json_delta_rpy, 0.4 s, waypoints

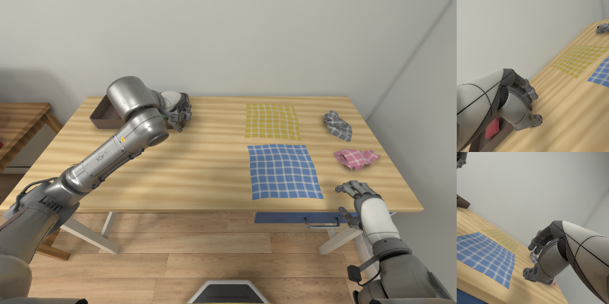R 374 -323 962, 66 0 -75, 75 0 66, 40, tips 14 23 134, 25 79 135, 7 79 135, -11 80 132. L 610 147 1044, 17 -4 -98, -95 26 -18, 34, tips 14 -25 135, 25 -76 136, 6 -76 135, -12 -77 131. Base. Head 0 50. Camera 130 -4 1468, 64 0 -77, 0 -100 0

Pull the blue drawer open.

{"right": {"position": {"x": -0.6, "y": 1.0, "z": 0.7}, "rotation": {"roll": -0.2, "pitch": -0.1, "yaw": 0.0}, "thumb": {"thumb_x": 0.2, "thumb_y": 0.0, "thumb_z": 0.6}, "index": {"index_x": 0.1, "index_y": 0.3, "index_z": 0.1}, "middle": {"middle_x": 0.0, "middle_y": 0.1, "middle_z": 0.0}, "ring": {"ring_x": -0.1, "ring_y": 0.7, "ring_z": -0.1}}, "left": {"position": {"x": -0.6, "y": 1.2, "z": 0.2}, "rotation": {"roll": -0.2, "pitch": 0.0, "yaw": 0.0}, "thumb": {"thumb_x": -0.3, "thumb_y": 0.3, "thumb_z": 0.0}, "index": {"index_x": 0.0, "index_y": 0.1, "index_z": 0.0}, "middle": {"middle_x": 0.0, "middle_y": 0.1, "middle_z": 0.0}, "ring": {"ring_x": 0.0, "ring_y": 0.1, "ring_z": 0.0}}, "base": {"forward": -6.6, "left": -36.3, "turn_left": 0.0}}
